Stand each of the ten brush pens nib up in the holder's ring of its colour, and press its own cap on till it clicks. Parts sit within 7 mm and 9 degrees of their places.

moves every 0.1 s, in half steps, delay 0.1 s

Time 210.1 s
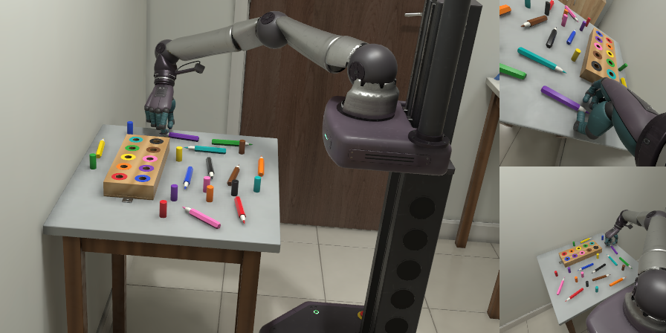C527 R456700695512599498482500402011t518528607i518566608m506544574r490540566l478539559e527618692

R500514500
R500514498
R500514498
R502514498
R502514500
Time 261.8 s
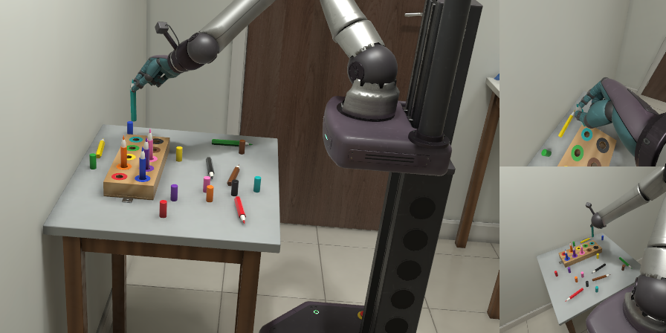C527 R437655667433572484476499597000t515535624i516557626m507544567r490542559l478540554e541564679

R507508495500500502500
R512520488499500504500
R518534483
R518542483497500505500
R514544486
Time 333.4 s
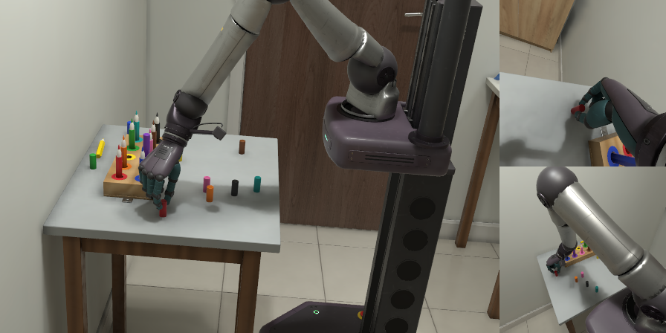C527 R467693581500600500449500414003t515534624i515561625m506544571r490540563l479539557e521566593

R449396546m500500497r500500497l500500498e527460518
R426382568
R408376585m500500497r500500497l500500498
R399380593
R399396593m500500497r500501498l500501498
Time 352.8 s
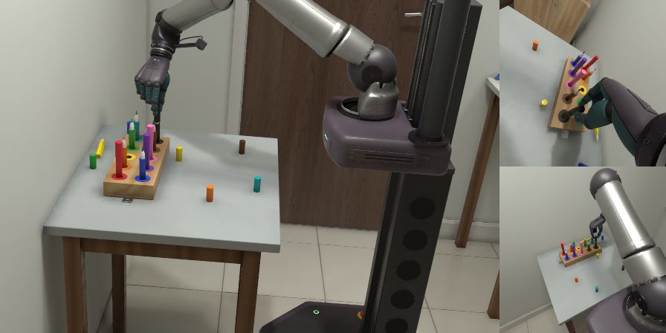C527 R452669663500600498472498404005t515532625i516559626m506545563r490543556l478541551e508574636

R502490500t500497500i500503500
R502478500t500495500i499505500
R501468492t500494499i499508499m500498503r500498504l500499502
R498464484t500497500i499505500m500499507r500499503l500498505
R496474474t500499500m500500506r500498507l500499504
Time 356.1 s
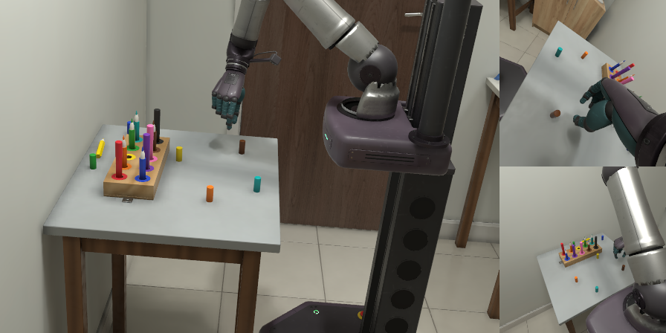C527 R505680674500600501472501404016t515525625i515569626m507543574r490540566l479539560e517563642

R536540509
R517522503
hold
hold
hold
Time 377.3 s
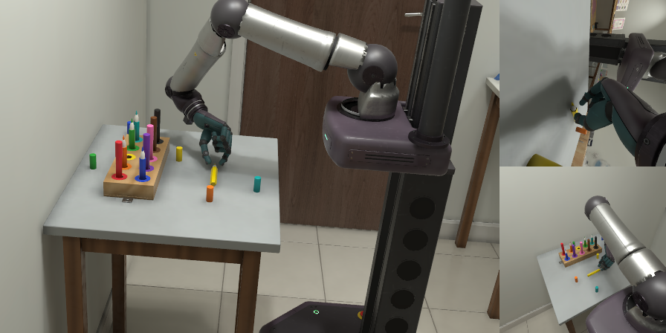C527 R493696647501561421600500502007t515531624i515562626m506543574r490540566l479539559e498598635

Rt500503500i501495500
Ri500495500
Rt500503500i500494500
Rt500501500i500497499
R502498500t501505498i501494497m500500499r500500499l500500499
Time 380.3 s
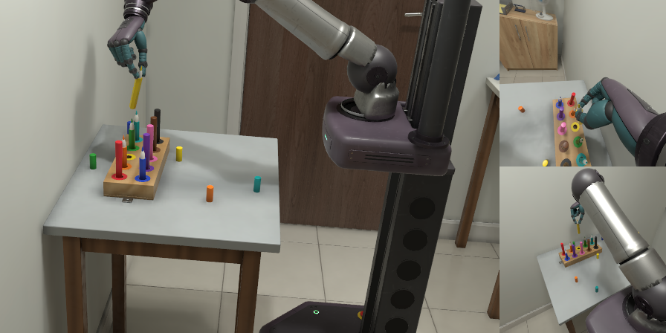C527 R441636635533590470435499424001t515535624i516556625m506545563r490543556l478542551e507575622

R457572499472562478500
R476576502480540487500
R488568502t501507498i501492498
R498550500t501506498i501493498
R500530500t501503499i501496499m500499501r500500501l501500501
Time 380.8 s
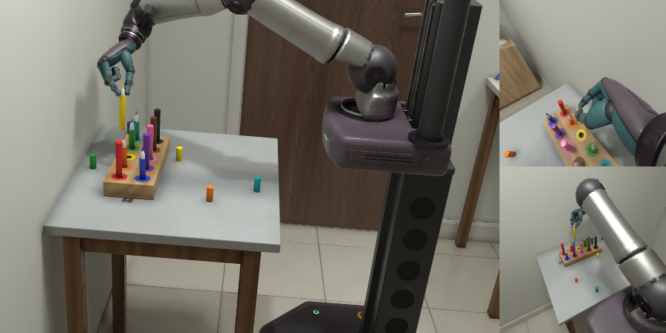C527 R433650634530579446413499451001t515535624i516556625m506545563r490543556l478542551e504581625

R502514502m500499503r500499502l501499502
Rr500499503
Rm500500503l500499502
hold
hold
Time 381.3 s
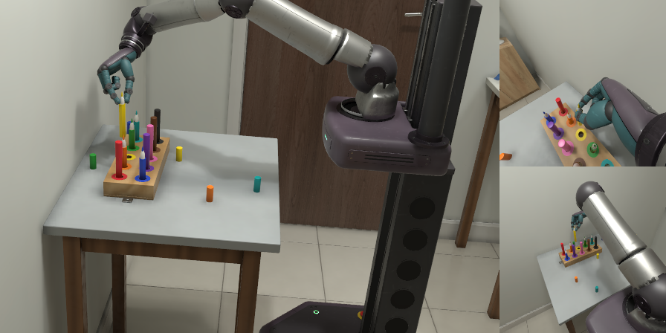C527 R433653634529579446413499451001t515534624i516556626m506544567r490542559l478541554e503582625

R509510505502500502500
R516524510
R520542513503500504500
R520554513503500504500
R516556510
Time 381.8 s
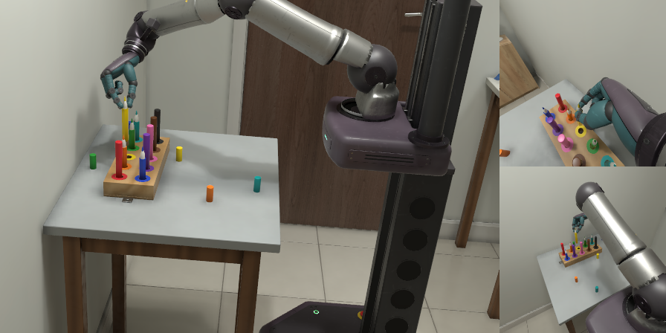C527 R436658636528580447413498451001t515534624i516556626m506544567r490542559l478540554e503583625

R511552506
R507542503
R505534503
R502526502
R502520502
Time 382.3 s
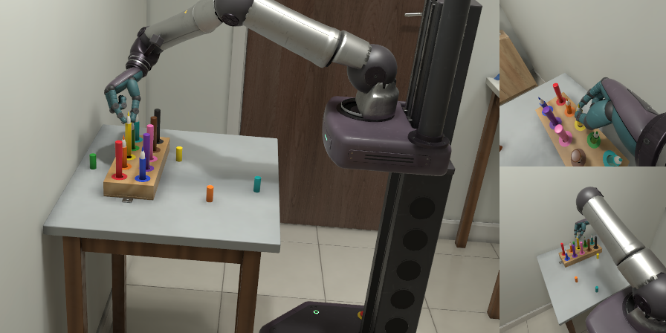C527 R437667637528580447413498451001t515534624i516556626m506544567r490542559l478540554e501587626

hold
R502506500
hold
hold
hold
R502510500
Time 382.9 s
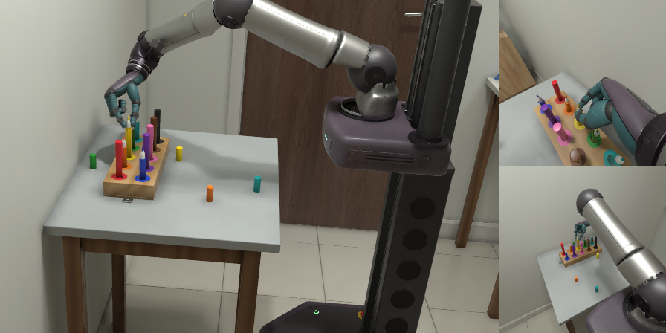C527 R437669637528580447413498451001t515534624i516556626m506544567r490542559l478540554e501588626

R502522502
R502532502
R502534502
R502530500
R502522500t500503499i500497499m500500501r500500501
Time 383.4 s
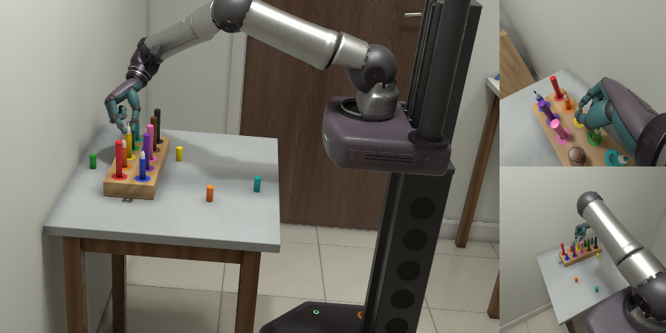C527 R437674637528580447413498451001t515534624i516556626m506544567r490542559l478540554e500591626

R502510500t500501500i500499500m500500501r500500501
R502500500t500499500i500501500m500500499r500500499
R502494500t500497500i500503500m500500499r500500499
R502490500t500495500i500505500
R502488502t500494500i499509499m500499503r500499503l500500502
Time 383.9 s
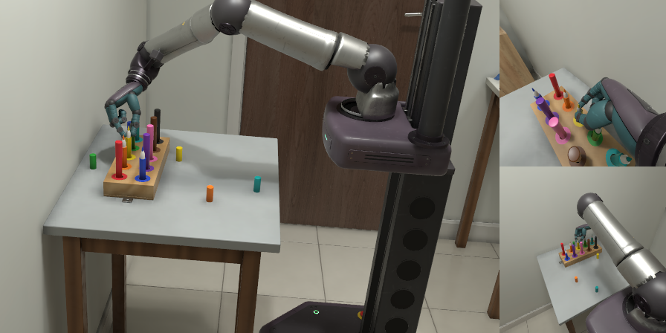C527 R437676637528580447413498451004t515532624i516558626m507544567r490542559l478540554e499592627

R502484502t500497501i499507500m500498504r500498503
R502472502500500498500i499504500m500499504r500498504
R504458501t500498500i499504500m500499503r500499503l500500502
R512446502502504500500t500498500m500500502
R525442504502508502500m500500502r500500502
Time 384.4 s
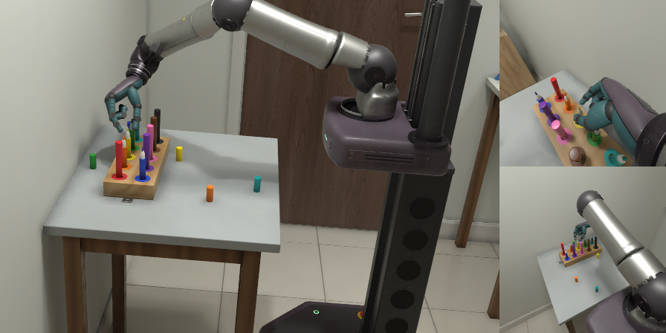C527 R437670637528580447413498452013t515526624i515567625m507543572r490540564l478540557e501589626

R552450510509522505500m500501502r500500502l500500501
R577462516515538506500
R596476521521552507500l501499502
R605486524523562506500e569404421
R603494526527566504500
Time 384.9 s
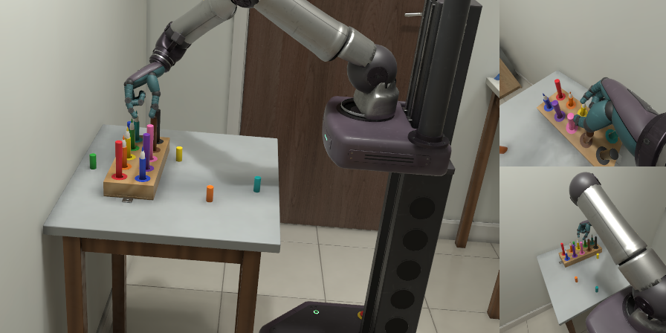C527 R450662640511586450403498476015t515525625i515569625m507543574r490540566l479540559e510570615

R599498525526568500500
R589498527528568498500
R579500526528568496500
R565504526527568492500e568464419
R553512526527568490500e558482416
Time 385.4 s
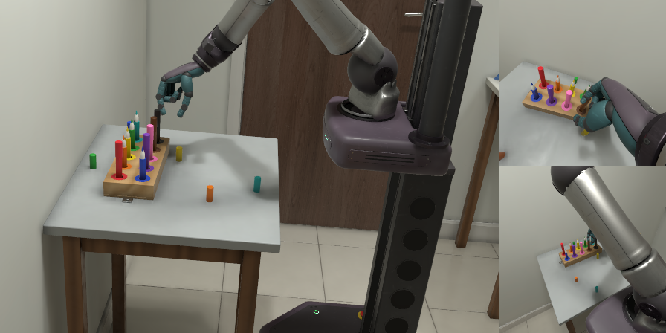C527 R465662645492593465402499518015t515525625i515569625m507543574r490540566l479539559e523559602

R541528528526568488500e540506417
R529544528526570486500e522524422
R516560528524570482500e502538435
R506570527521568481500e489532465
R498570527520562483500e478510518
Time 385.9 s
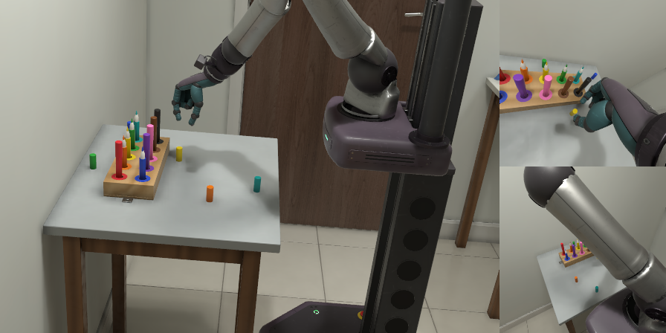C527 R472670651491599486421501562015t515525625i515569625m507543574r490540566l479539559e530559587

R492564526516554485500e473476587
R485554523514546488500
R480548517511536490500
R479546511507526491500
R487538506503516493500
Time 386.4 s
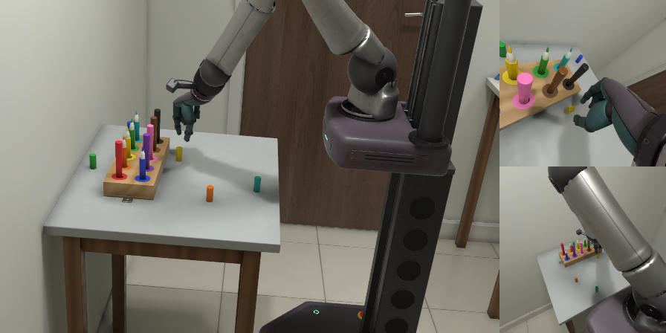C527 R470684656498600499449500586015t515525625i515569625m507543574r490540566l479539559e523558604

R494526503
R498512502
hold
hold
hold
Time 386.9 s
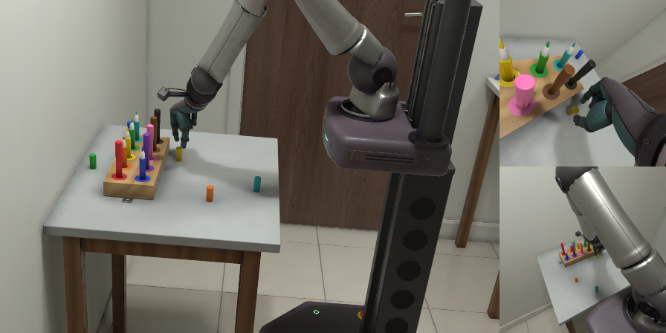C527 R469687657500600499452501588015t515525625i515569625m507543574r490540566l479539559e521560606

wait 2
R502512502502500500500
R502526502502502502500t500506500i500496500
R502536500
R500534500i500496500e477538469
R500522502t500505500i500496500
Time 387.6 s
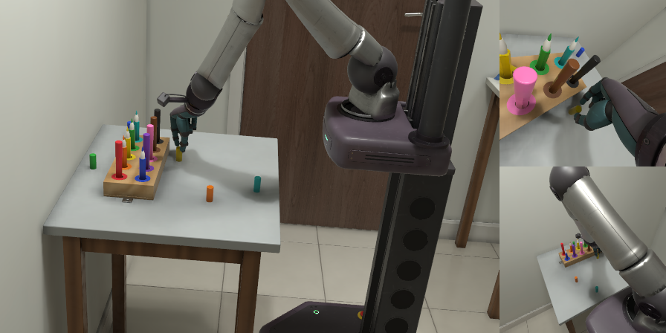C527 R469691657500600500452500588009t515530625i515566625m507543574r490540566l479539559e518564602

R502512502500500500500t500504500i500496500
Rt500505500i500496500
Rt500501500
Rt500504499i500496499
R502498502t501508497i502492497m500500497r500500497l500500498
R502492502
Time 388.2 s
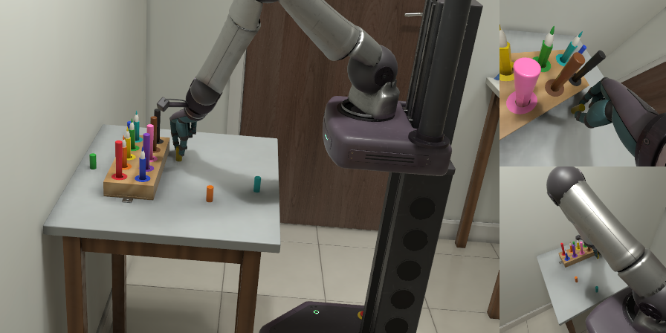C527 R469694657500600500452500588004t515534625i515562626m507543574r490540566l479539559e516567600

R502480502t501509497i502491497m500500497r500500497l501500497
R500452502i501491498m500500497r500500497
R502424502m500500497r500500497l501501498
R500398502m500500497r500500497l500500498
R502386502
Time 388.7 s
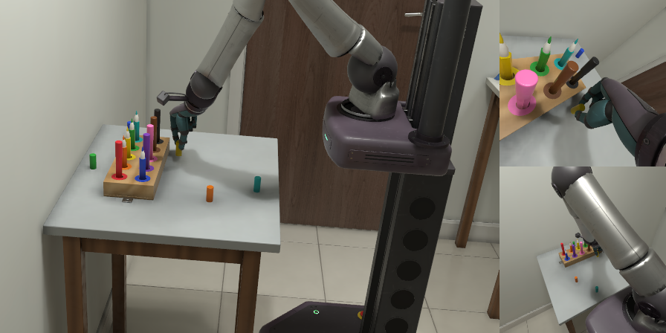C527 R468688657500600500452500588003t515535624i516562625m507544569r490540562l479540556e520561605

R498380498m500500497r500500497l500500498
R491380493
R468386477
R441398461m500500497r500501498l500501498
R412424439
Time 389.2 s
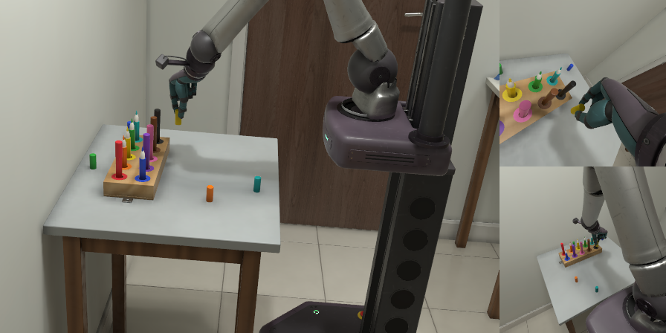C527 R466662655500600500452499588003t515535624i516562625m507544565r491539558l479540553e538543618

R391454426e465522499
R382480419m500501499r499502499l500501499
R387498423
R412516439
R439530457
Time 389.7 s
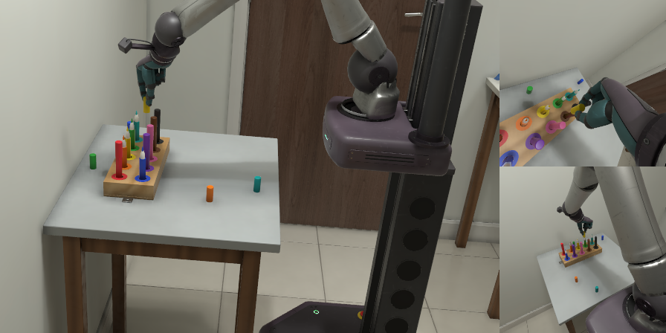C527 R444655640500600500452500588003t515535624i516562625m507545563r490542556l478542551e529550616

R468534477
R486528488
R495516497
hold
hold
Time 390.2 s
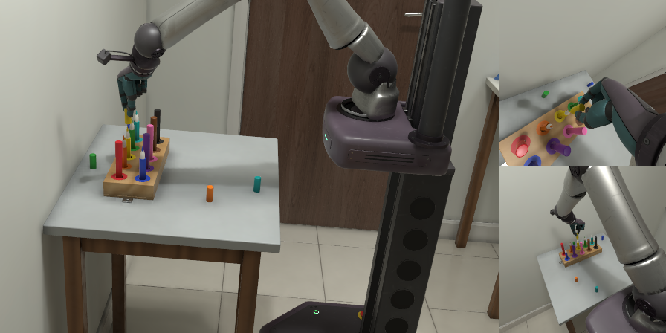C527 R438660636500600500452500588003t515535624i516562625m507545562r490542556l478542551e524555614

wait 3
R503498504
hold
R503498504
hold
hold
R502512500504500501500
R504528497506500501500
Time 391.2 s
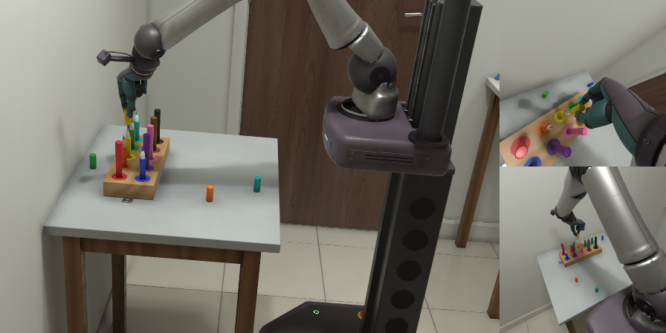C527 R438661636500600500452500588003t515535624i516562625m507545562r490542556l478542551e524555614

R504542497508500501500
R504546497
R502538500
R502530502t501506498i500493498r500501500
Rt500502499i500498499
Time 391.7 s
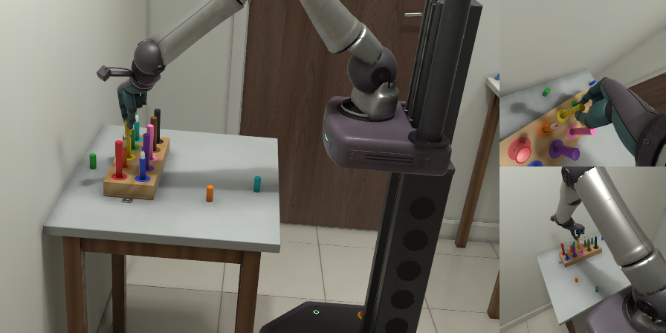C527 R438669636500600504452496588003t515535624i516562625m507545562r490542556l478542551e520559610

R502504502t500499500i500501500r500499500
R502488502t500497500i500503500r500499500
R500476502t500496500i500505500
R497466509t500496500
R492462515t500496500i500502500m500499503r500499502l500499502
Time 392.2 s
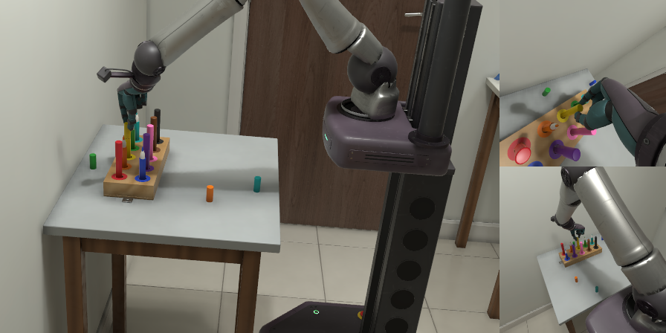C527 R438668636500600504452496588009t515531624i515565625m507545563r490541556l478542551e520559610

R488472526m500499506r500499504l500499503
R487488530m499500507r500499507l501497504
R490506524m499500506l501499505
R494516513m500500502r500500504e486512512
R499520504m500500502r500500502l500500503e487512506
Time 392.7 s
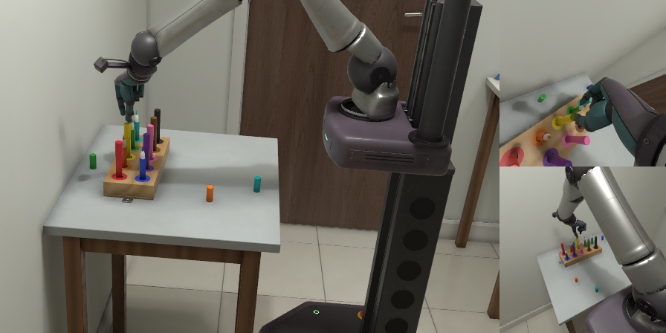C527 R435665640500600504452496588012t515528624i515567625m506544570r490540563l479539556e521558613

R502518502m500500502r500500502
R504518501t500498501r500500502l500500502
R504518501m500500502
Rt500495502m500500502
Rm500500502
Rt499492502
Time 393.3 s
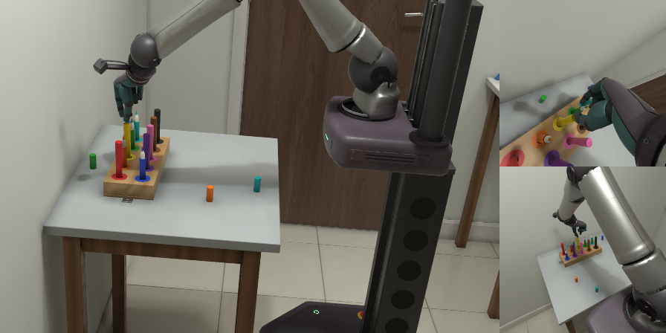C527 R435666640499600504452496588008t516532623i516567625m506543573r490540566l478540559e519559614

Rt499491502
R504510501t499490502
R505500503500500500500t499490502
R503492504t499490502
R505488503
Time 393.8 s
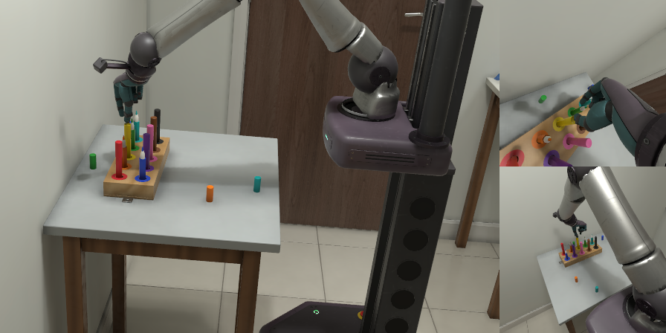C527 R434665640499600503452497588015t514525625i516567625m506543574r490540566l478540559e520559614

R512482496500500500500
R526474486t501501500
R552476470t501503499i500502500
R581484451498500500500t501504499
R607492435
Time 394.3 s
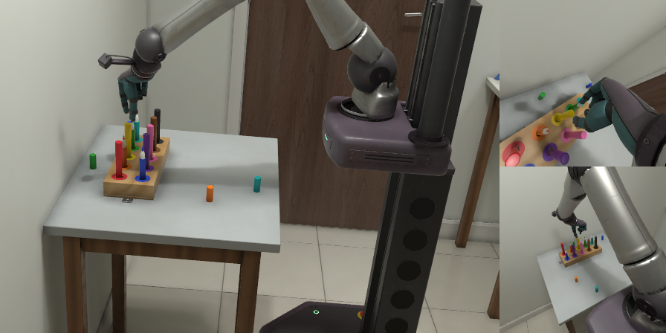C527 R439662638499600503452497588017t515523625i516568625m506543574r490540566l478540559e523555614

R624498424498500498500
R631510421498500498500
R633524419e560468468
R633546419498500498500
R633566421498500498500
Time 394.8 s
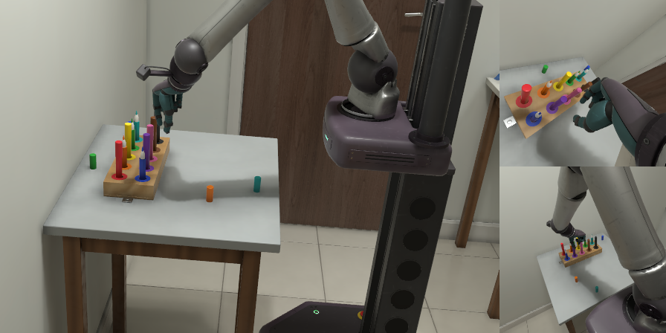C527 R464664622499600502452498588016t515525625i516569625m506544574r490540566l478540559e537546606

R631582421496500499500
R626590426
R608588437
R580578453498500498500
R550562472
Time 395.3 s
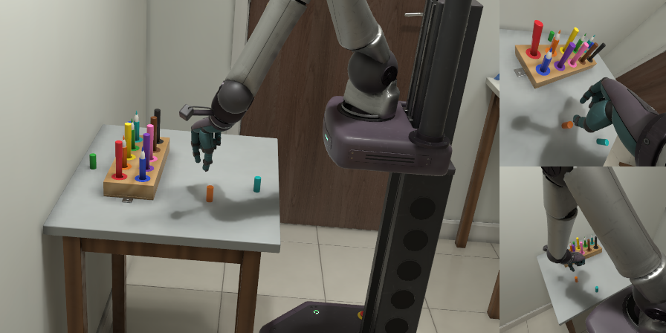C527 R488680606499600500452500588016t515525625i516569625m506544574r490540566l478540559e541548594

R526542488
hold
R506510501
hold
R502500502
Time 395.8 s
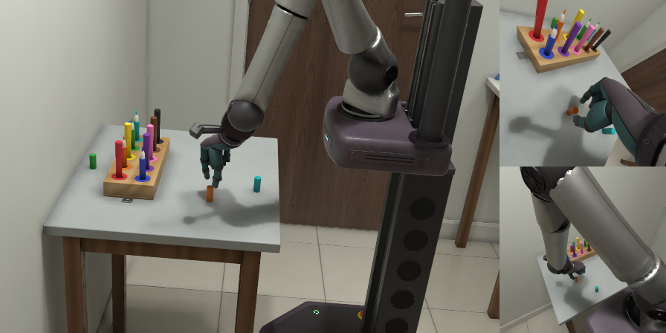C527 R493687604500600499452501588016t515525625i516569625m506544574r490540566l478540559e539553587

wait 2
R500512500500498500500
R500526500t500505500i500495500
R500536500502498500500
R500536500t500505500
R500524500t500505500i500495500
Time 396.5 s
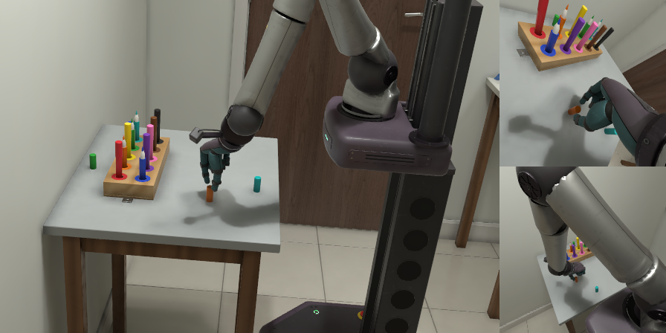C527 R493691604500600500452500588011t515528625i516565626m506544574r490540566l478540559e537556584

Rt500504500i500495500
Rt500505500i500495500
Rt500501500i500498500
Rt500505498i500495498m500500499r500500499
Rt500509497i501491497m500500497r500500497l501500497
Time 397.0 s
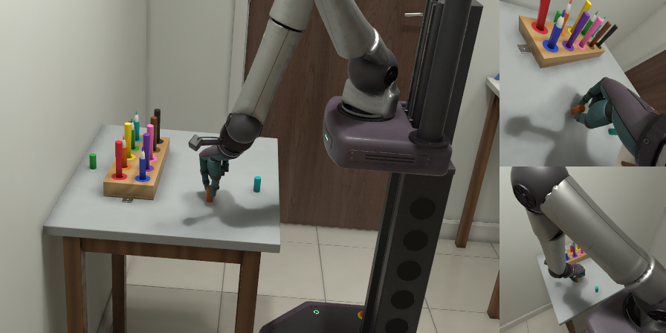C527 R492694603500600500451500587005t515532625i516561626m506544574r490540566l478540559e536558582

R502494502
R500482502t501509497m500500497r500500497
R491458505m500500497r500500497l501500498
R476434512m500500497l500500498e517454556
R447410520i501491497m500500497r500500497l500500498e518446578
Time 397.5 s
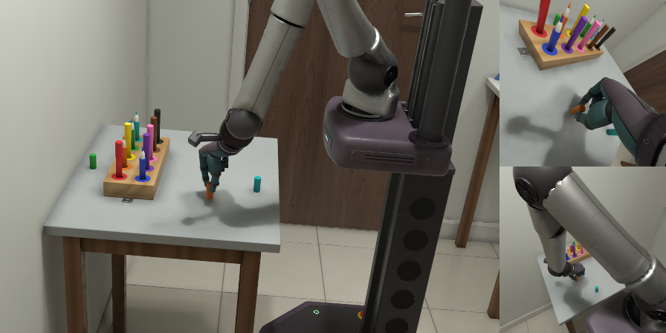C527 R492690604500600500451500587004t515533624i516560625m506544570r490540562l479540556e537556583

R418394531e516448587
R393386539m500500497r500501497l500501498e511456583
R377384543e504468576
R370386547
R368392547t501509498m500500497r500501498l500501498
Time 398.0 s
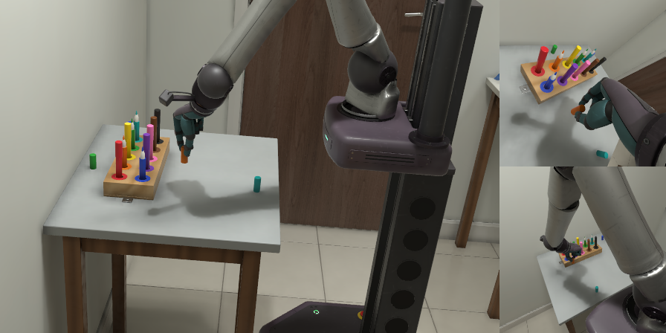C527 R470667611501600500451500587004t515533624i516560625m507544566r490541558l479541553e539546602

R368412547
R370438547
R379468545m500501499r499501499
R393492539
R420514531
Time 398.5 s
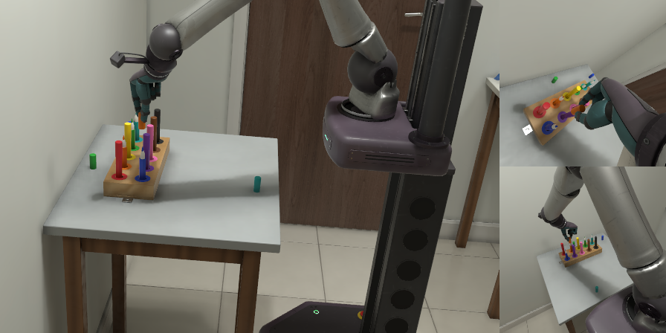C527 R444655619501600500451500587004t515533624i516560625m507545563r490542556l478542551e530550608

R448530520
R473532510
R491526505
hold
hold
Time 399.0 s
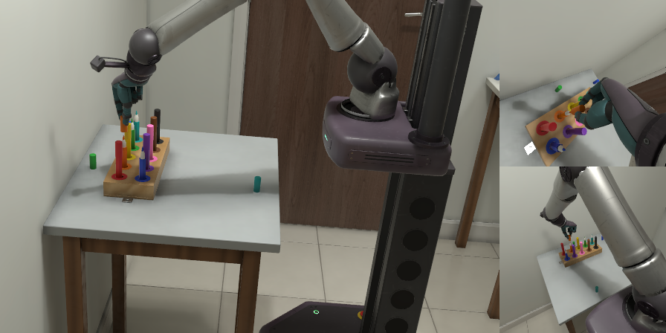C527 R437660622501600500451500587004t515533624i516560625m507545563r490542556l478542551e524556608

R502502502
hold
hold
hold
R502512502500500502500
R502528502502500502500
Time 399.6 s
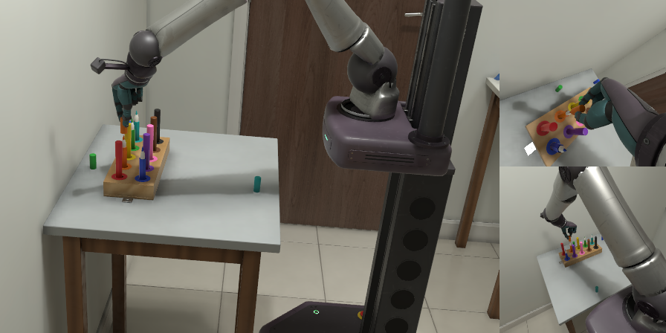C527 R437661622500600500451500587004t515533624i516560625m507545563r490542556l478542551e524556608

R502540502
R500544502e479524493
R500538502e481520497
R503530504t502507498i501494498r500501500e484516499
Rt500502500i500498500e491510497
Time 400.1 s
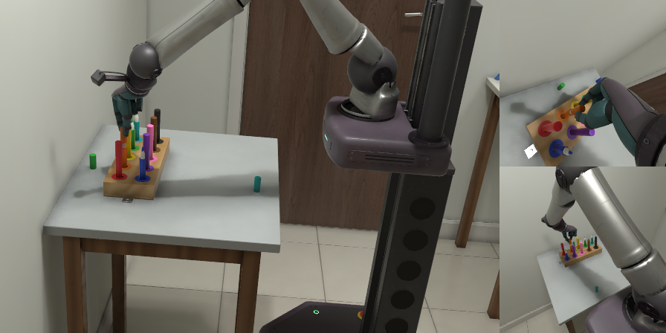C527 R437668622500600501451499587004t515533624i516560625m507545563r490542556l478542551e521559606

R502504502t500499500i500501500r500499500
R502488500t500497500i500503500r500499500
R500476502t500495500i500505500
R497466509
R495464517m500499503r500499502l500499501
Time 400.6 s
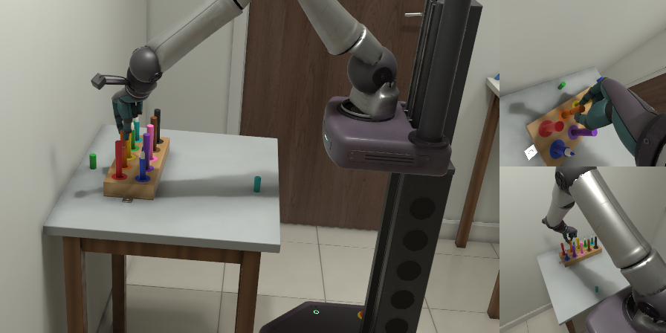C527 R437669622500600501451499587009t515530624i516563625m507545563r490542556l478542551e521560606

R490474524m500498504r500499503l500499503
R488488528m500499507r500499507
R491504522m500500504l501499505
R496516513m500500502r500500505
R499520504m500500502r500501503l500500503
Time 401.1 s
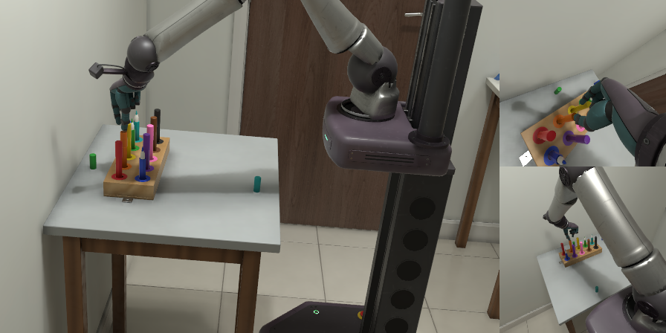C527 R435665626500600501451499587012t515527625i515566626m507544569r490540563l478540556e521559609

R502520502r500500502l500500502
Rr500500502l500500502
R505518503m499500502l501499502
Rm499500502
Rt500498501m500500502
